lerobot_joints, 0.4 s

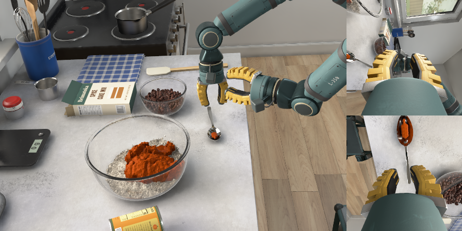R joints -10 51 -7 71 -6 61 89, 661 -110 76, -3 17 -99, 99 16 -1, 27. L joints -7 32 7 127 -12 -59 58, 609 16 208, 90 -43 -2, -9 -24 97, 28. Torso joints 96. Camera 635 1008 813, 11 -81 -57, -99 -7 -8
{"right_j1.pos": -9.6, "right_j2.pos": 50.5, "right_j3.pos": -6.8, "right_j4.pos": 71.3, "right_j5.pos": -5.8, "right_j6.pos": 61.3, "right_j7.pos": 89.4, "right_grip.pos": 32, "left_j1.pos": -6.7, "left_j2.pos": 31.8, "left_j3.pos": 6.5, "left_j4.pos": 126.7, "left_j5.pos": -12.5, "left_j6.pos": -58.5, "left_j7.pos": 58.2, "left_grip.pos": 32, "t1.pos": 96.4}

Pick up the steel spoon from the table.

{"right_j1.pos": -9.0, "right_j2.pos": 55.0, "right_j3.pos": -7.2, "right_j4.pos": 70.1, "right_j5.pos": -4.5, "right_j6.pos": 56.9, "right_j7.pos": 91.3, "right_grip.pos": 30, "left_j1.pos": -4.6, "left_j2.pos": 36.3, "left_j3.pos": 11.4, "left_j4.pos": 125.5, "left_j5.pos": -5.4, "left_j6.pos": -63.6, "left_j7.pos": 69.7, "left_grip.pos": 31, "t1.pos": 96.7}
